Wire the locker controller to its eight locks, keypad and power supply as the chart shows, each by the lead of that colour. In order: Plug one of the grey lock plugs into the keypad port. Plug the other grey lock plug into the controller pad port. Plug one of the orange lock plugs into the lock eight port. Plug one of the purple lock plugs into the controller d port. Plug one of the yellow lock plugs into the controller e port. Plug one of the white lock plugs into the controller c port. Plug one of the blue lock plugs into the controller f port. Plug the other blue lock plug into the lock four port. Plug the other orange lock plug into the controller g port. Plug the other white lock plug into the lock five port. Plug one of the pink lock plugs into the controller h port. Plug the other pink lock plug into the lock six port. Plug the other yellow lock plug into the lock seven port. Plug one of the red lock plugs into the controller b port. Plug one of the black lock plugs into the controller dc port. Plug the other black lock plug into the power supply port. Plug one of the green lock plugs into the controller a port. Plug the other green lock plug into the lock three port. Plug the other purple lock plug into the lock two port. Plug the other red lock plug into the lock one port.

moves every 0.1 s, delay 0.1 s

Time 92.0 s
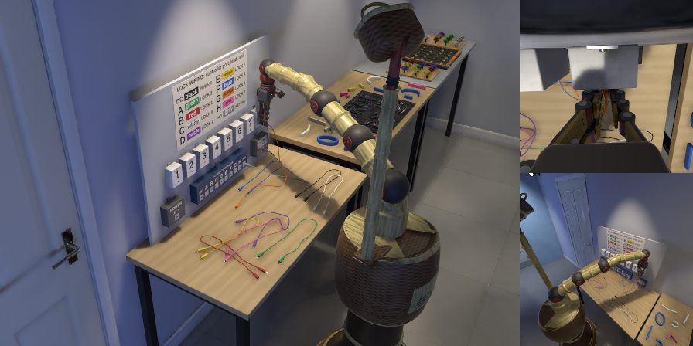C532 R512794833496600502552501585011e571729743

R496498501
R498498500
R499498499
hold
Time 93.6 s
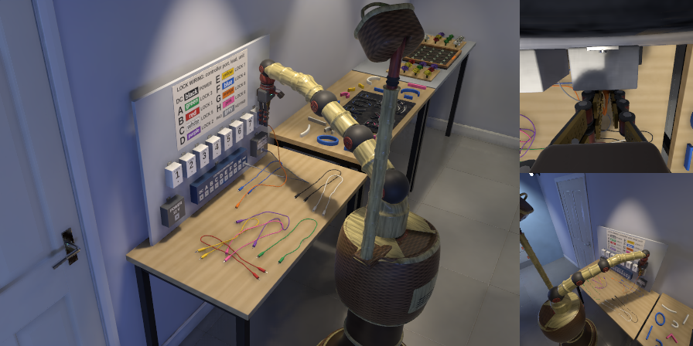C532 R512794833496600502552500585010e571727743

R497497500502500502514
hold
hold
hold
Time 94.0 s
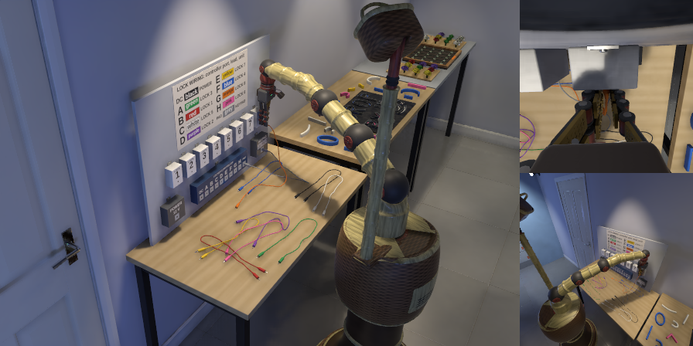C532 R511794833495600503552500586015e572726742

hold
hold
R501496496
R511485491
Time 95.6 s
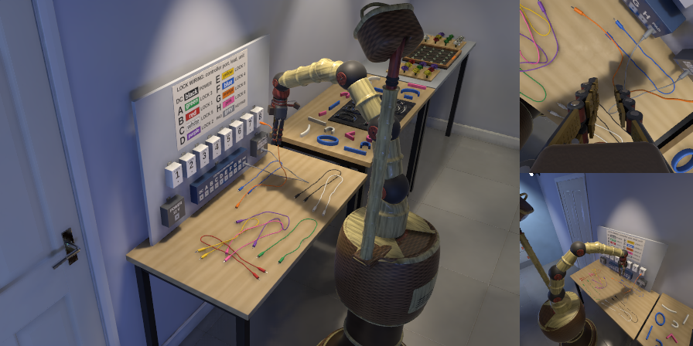C532 R521792776492600498464499593025e588681703

R461533467498470500500
R457535473498472501500
R456536475499472501500
R457535475499473501500
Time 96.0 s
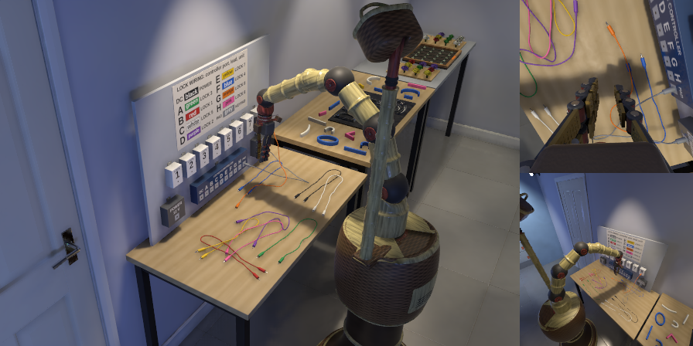C532 R503808763494600493428501569025e576689704

R457534475499473502500
R460532477499475502500
R465528481500478502500
R474520486500484501500
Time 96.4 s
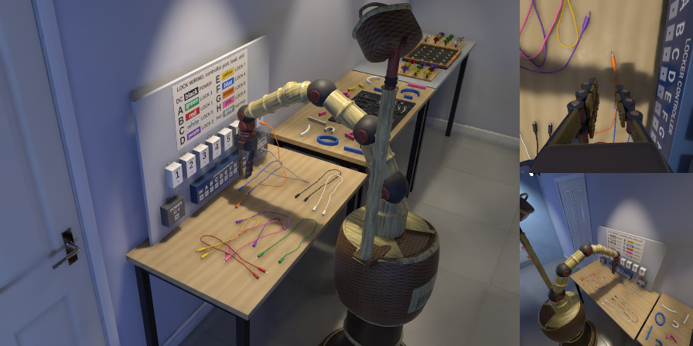C532 R486822753497599490408501539025e562701705

R488509493500492501500
R498500498
hold
hold
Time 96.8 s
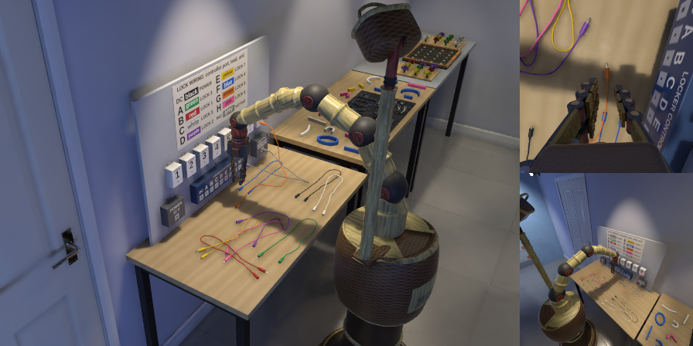C532 R482825751497599490405501532025e559703705

hold
hold
R500499501
hold
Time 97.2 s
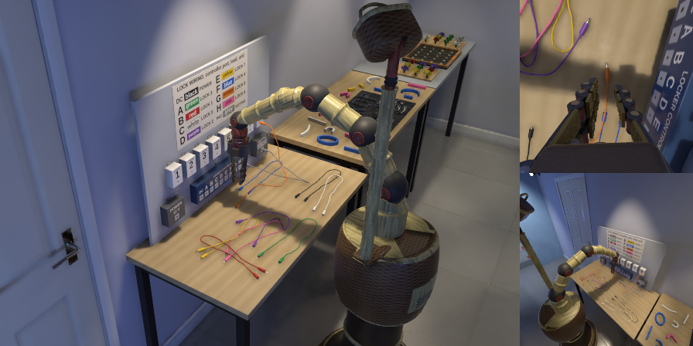C532 R482825751497599490405500532025e559703705

hold
hold
R502515501
R502532502500500501500
R503547502
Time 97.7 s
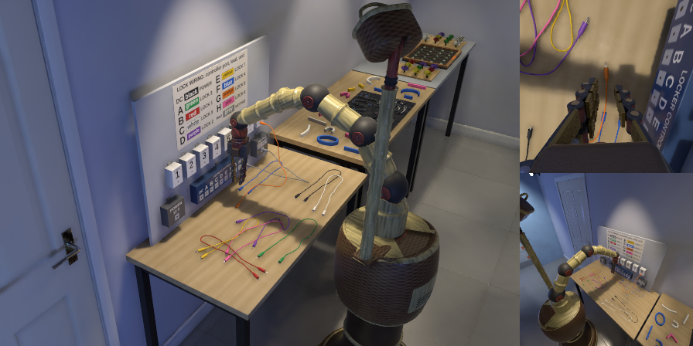C532 R482829752497599490405500532025e557707706

R502548503
R504547501
R503541500
R502528500
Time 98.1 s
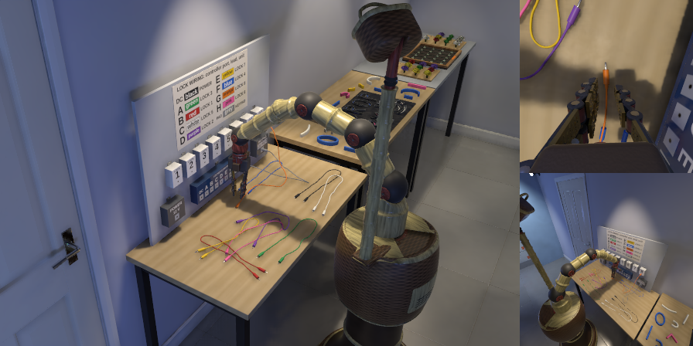C532 R483850753497599489405500532025e553718710

R502516500
R502507500
R502505500
R501502500
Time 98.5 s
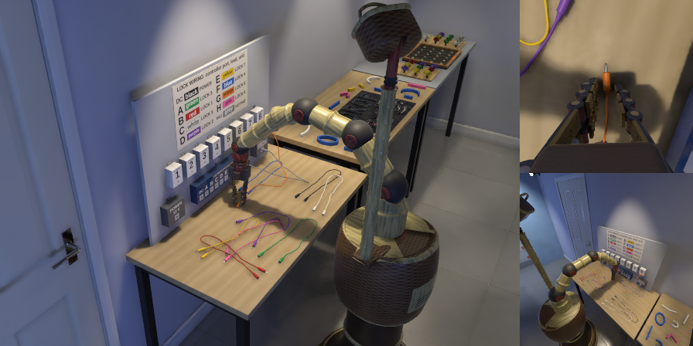C532 R483857753496599490405500532025e551721711

hold
hold
R501500500500500500475
hold
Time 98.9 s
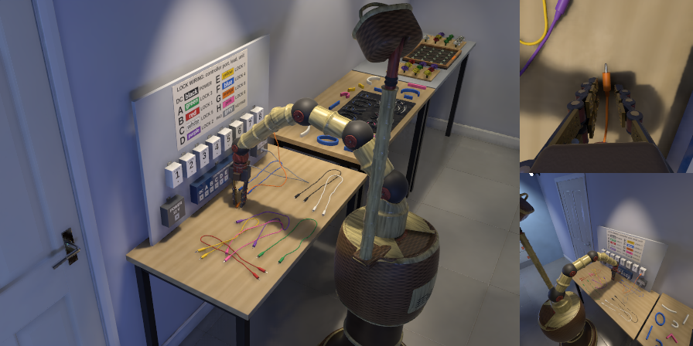C532 R483857753497599490405500532025e551721711

hold
hold
hold
hold
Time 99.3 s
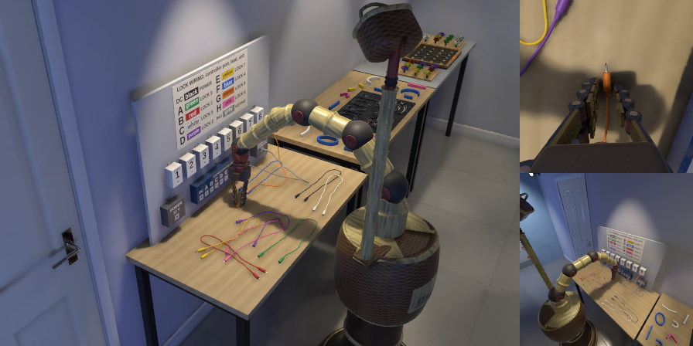C532 R483857753497599490405500533016e551721711

hold
hold
hold
hold
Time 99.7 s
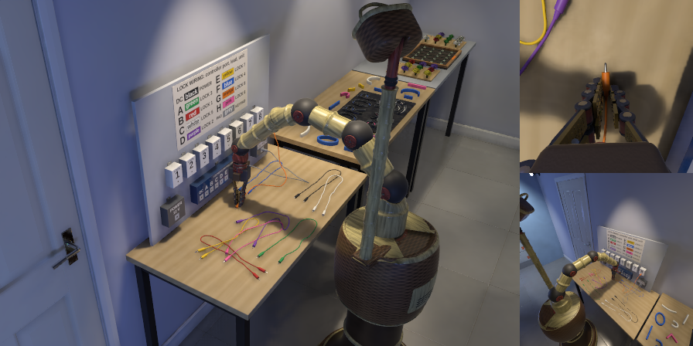C532 R483858753497599490405500532011e551721711

hold
hold
R506481505
R512463513
R522450522
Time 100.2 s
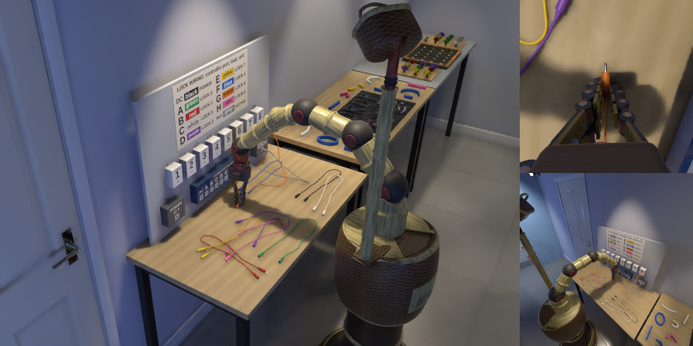C532 R484854754496599490405500532010e554717711

R534453522500502500500
R545461513500509500500
R553472499500518499500
R557485486500526499500
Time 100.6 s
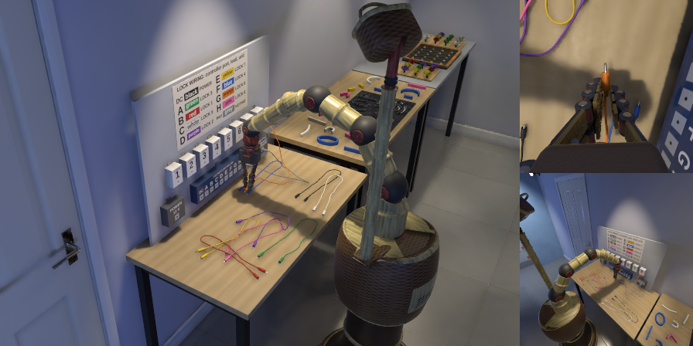C532 R499836761494599491409499541010e568701710

R556494481500531499500
R549499494500535499500
R541501514500537498500
R535502533499537498500
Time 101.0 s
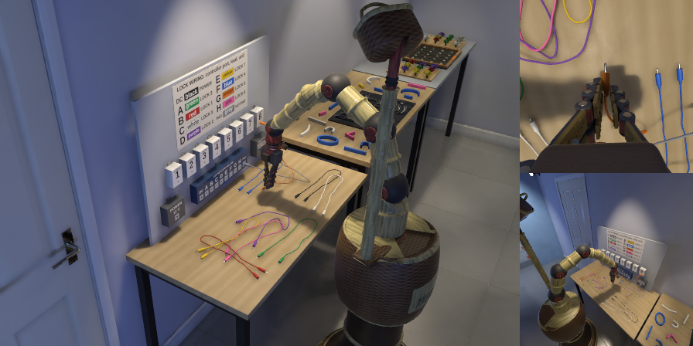C532 R520834757491599495437498577010e580692707

R531503542500537499500
R530502545501537499500
R530501544501537499500
R530501544501537499500
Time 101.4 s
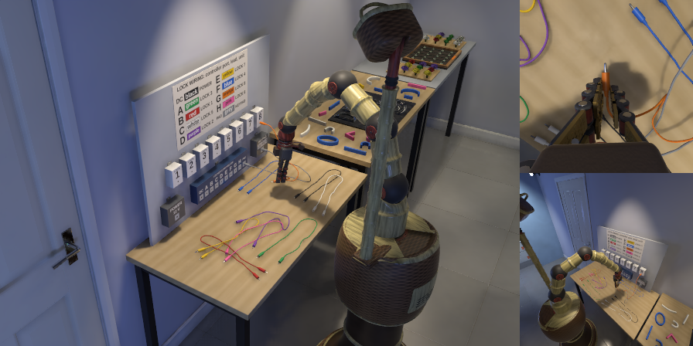C532 R533836774491600499486500599010e586694715

R529501544501538499500
R529502544500538499500
R529502545501537499500
R530502544501537499500
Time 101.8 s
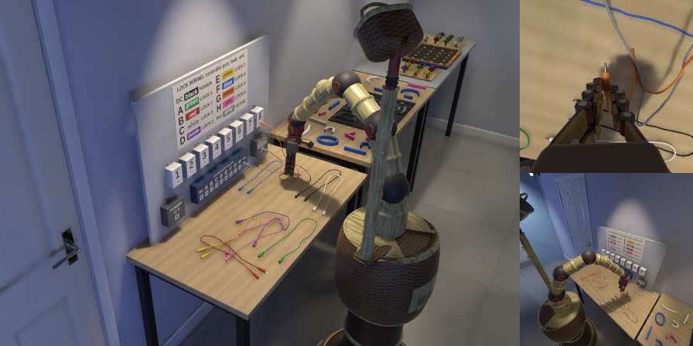C532 R545837793493600503540501592010e590699724

R530502543500537499500
R529501543500537499500
R529502543500537499500
R529502543500537499500
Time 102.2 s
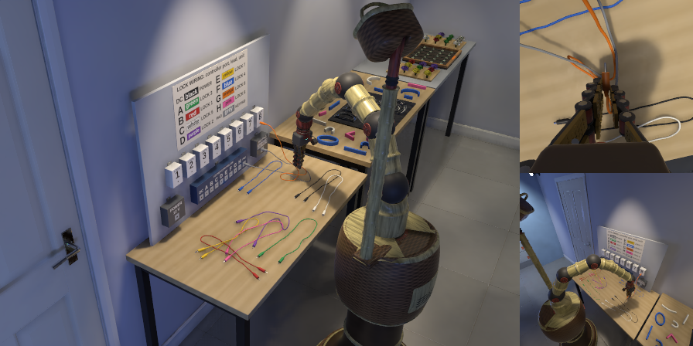C532 R558839812496600505581500558010e594705734

R529502543500537499500
R528504543501537499500
R526508540501536499500
R519523528501526500500
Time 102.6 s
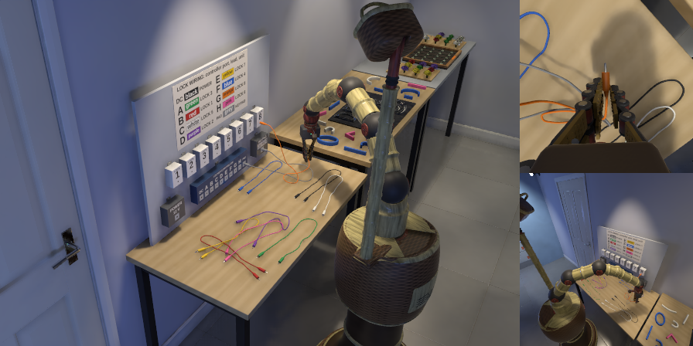C532 R570841831500600505600500508010e599716744

R510537515501514500500
R504537504
R500525500501501500514
R499511497
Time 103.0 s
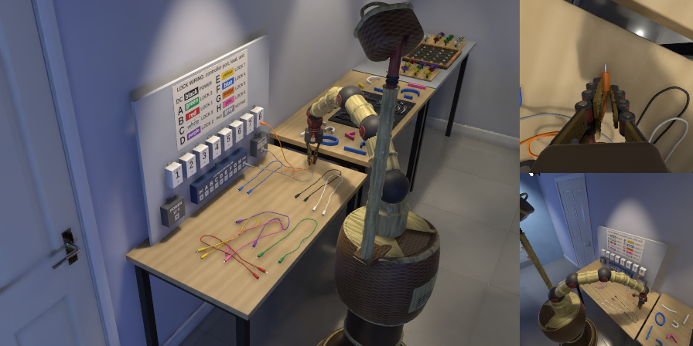C532 R574855838501600504599499488010e599727750

hold
hold
hold
hold
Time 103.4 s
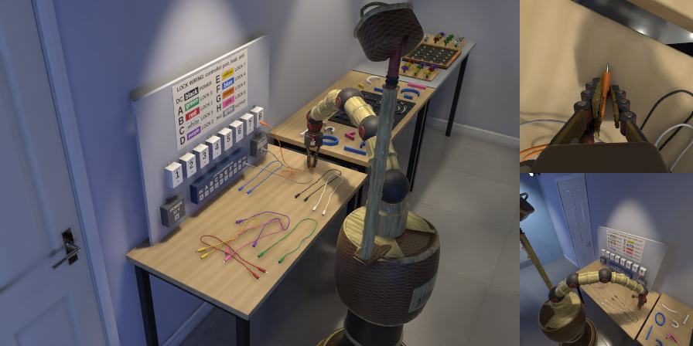C532 R574857837501600505599500488023e599727750

hold
hold
R500495498
R500480498
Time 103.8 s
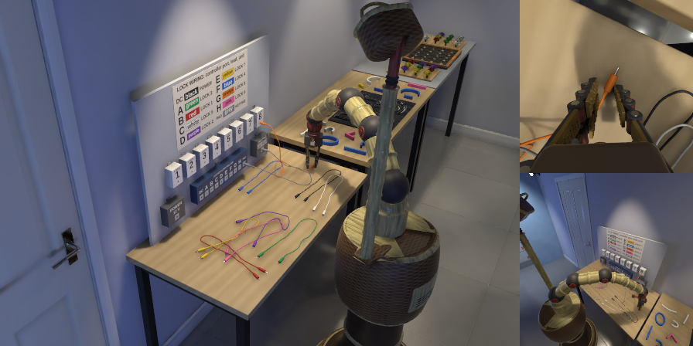C532 R574857837501600505599500489025e599727750

R500461499
R500446499
R500442498
R500450499
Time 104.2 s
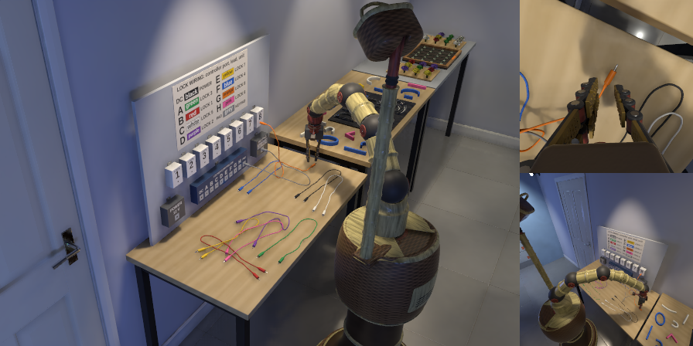C532 R574838837501600506599500489025e600716745

R500463499
R500481498
R500492499
hold
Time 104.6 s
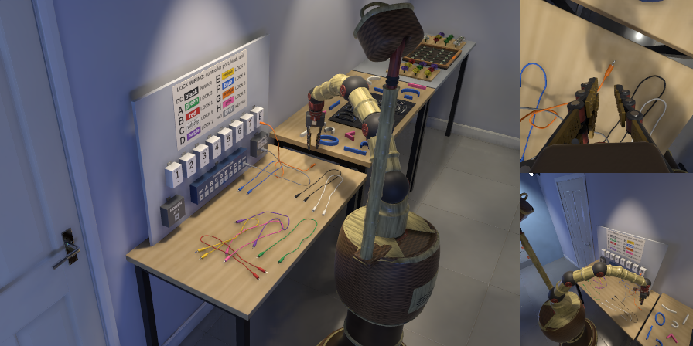C532 R574828837501600505599500489025e601711743

hold
hold
hold
R500498497
R500497496
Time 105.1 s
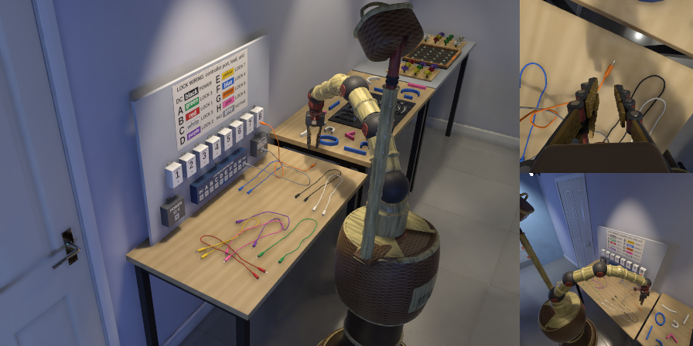C532 R574828837501600505599500489025e601711743

hold
hold
hold
R489498484501492500500
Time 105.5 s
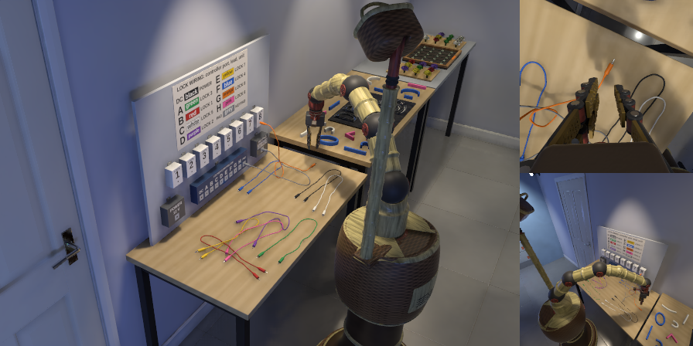C532 R574828837501600505599500489025e601711743

R477497468501484500500
R468496455501478500500
R465496451501476500500
R464497451500475500500
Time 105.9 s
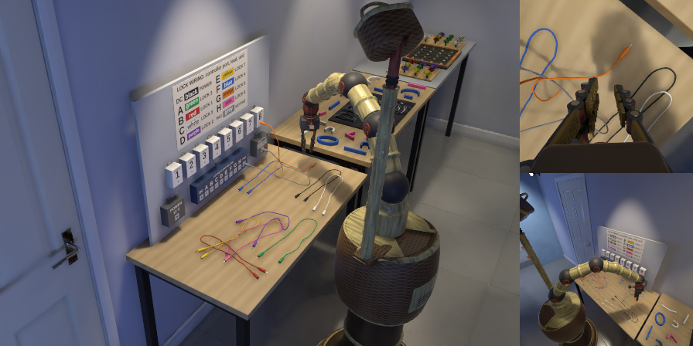C532 R562827821499600507599499517025e596702733

R465497452500475500500
R465498452500474500500
R464497451500474500500
R464497450499474501500
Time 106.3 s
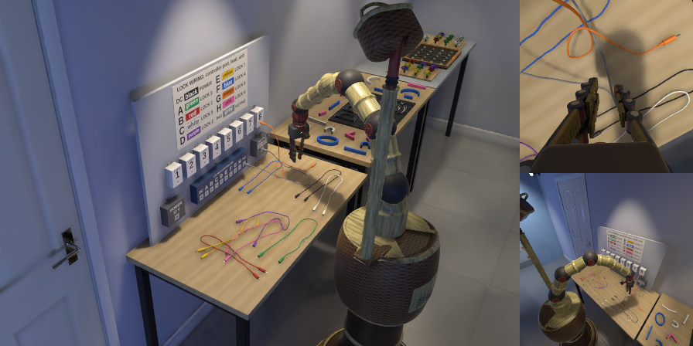C532 R547827801497600507585499552025e591695721

R464497450500475501500
R465497451500475501500
R464497451499475501500
R464497451499474501500
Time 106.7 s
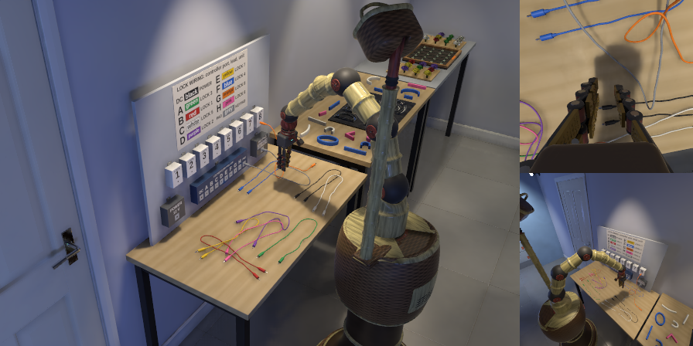C532 R531826780494600506561499579025e585691711

R465497451499474501500
R465497452500475501500
R465497451499475501500
R465497451499474501500
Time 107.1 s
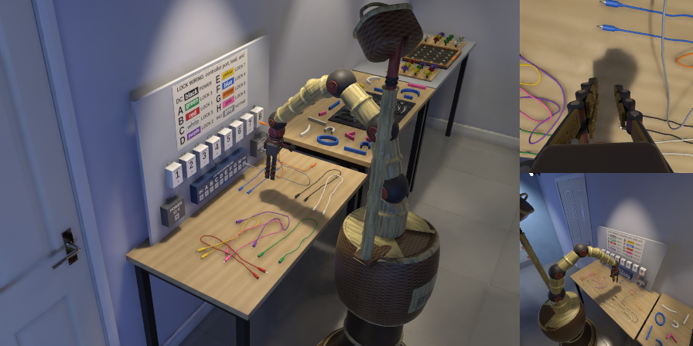C532 R516826759492600504527499596025e580688701

R465496452499474501500
R465497452499475501500
R465497452499475502500
R466497452499475502500
